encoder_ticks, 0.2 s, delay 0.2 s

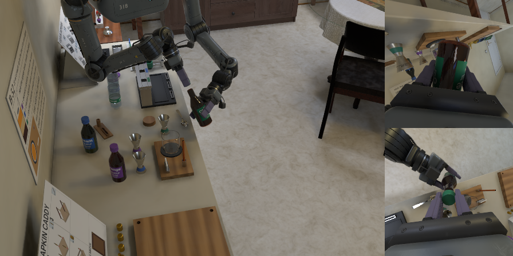R joints 1 -3 -41 122 -68 -101 -141, 330 65 246, 47 21 -86, 82 -45 35, 31. L joints -12 11 1 92 -62 -4 -35, 404 77 119, 44 -84 -31, 83 24 51, 62. Torso joints 698. Base. Camera 1696 -693 1251, -68 39 -62, 51 86 -3
2055,2017,1586,3436,1276,900,446,31,1916,2173,2060,3100,1345,1998,1649,62,698,0,0,2048

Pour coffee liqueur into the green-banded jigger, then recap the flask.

2039,2021,1582,3447,1281,888,447,20,1921,2163,2026,3066,1407,1986,1543,41,698,0,0,2048
